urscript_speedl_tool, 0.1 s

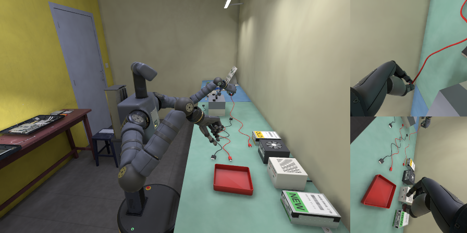R 152 383 656, 44 85 -29, 53 1 85, 11, tips 15 29 124, 15 65 125, 6 43 75, -10 41 66, -21 39 60. L 476 425 1511, 26 67 69, -93 0 35, 0, tips 15 -37 125, 17 -53 126, 6 -44 67, -10 -41 59, -22 -40 54. Base. Camera 627, -2 37 93, 100 6 0

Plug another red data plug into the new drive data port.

speedl(in_tool([0.000, 0.000, 0.000, 0.00, 0.00, 0.00]), a=5) # right
rq_move(227) # right
set_thumb([0.000, 0.000, 0.000]) # right
set_index([0.000, 0.000, 0.000]) # right
set_middle([0.000, 0.000, 0.000]) # right
set_ring([0.000, 0.000, 0.000]) # right
set_little([0.000, 0.000, 0.000]) # right
speedl(in_tool([0.064, -0.125, -0.072, 0.17, 0.00, 0.10]), a=5) # left
rq_move(255) # left
set_thumb([0.000, 0.000, 0.000]) # left
set_index([0.000, 0.000, 0.000]) # left
set_middle([0.000, 0.000, 0.000]) # left
set_ring([0.000, 0.000, 0.000]) # left
set_little([0.000, 0.000, 0.000]) # left
set_base([0.000, 0.000, 0.18])
